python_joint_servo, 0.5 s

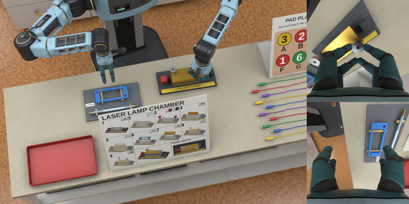R joints 99 62 -77 130 -74 103 -97, 348 -196 935, 1 0 -100, 98 -21 1, 112, tips 19 -66 131, 19 66 131, -19 66 131, -19 -66 131. L joints 102 38 -94 89 -81 93 90, 516 164 894, 0 0 -100, 77 64 0, 21, tips 18 19 131, 19 -18 131, -19 -6 127, -19 6 127. Torso joints 562. Base. Camera 1239 -310 2625, -36 13 -92, 36 93 -1
right.servo_j([1.723, 1.081, -1.341, 2.275, -1.284, 1.794, -1.701])
right.gripper.move(0.112)
right.move_thumb(0.019, -0.066, 0.131)
right.move_index(0.019, 0.066, 0.131)
right.move_middle(-0.019, 0.066, 0.131)
right.move_ring(-0.019, -0.066, 0.131)
left.servo_j([1.774, 0.661, -1.645, 1.548, -1.411, 1.621, 1.577])
left.gripper.move(0.021)
left.move_thumb(0.018, 0.019, 0.131)
left.move_index(0.019, -0.018, 0.131)
left.move_middle(-0.019, -0.006, 0.127)
left.move_ring(-0.019, 0.006, 0.127)
torso.move(0.562)
base.move(0.000, 0.000, 0.000)

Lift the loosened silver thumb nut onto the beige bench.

right.servo_j([1.722, 1.082, -1.342, 2.275, -1.285, 1.793, -1.701])
left.servo_j([1.812, 0.698, -1.694, 1.534, -1.390, 1.605, 2.747])
left.gripper.move(0.006)
left.move_thumb(0.018, 0.002, 0.125)
left.move_index(0.019, 0.008, 0.119)
left.move_middle(-0.019, 0.004, 0.121)
left.move_ring(-0.019, -0.005, 0.121)
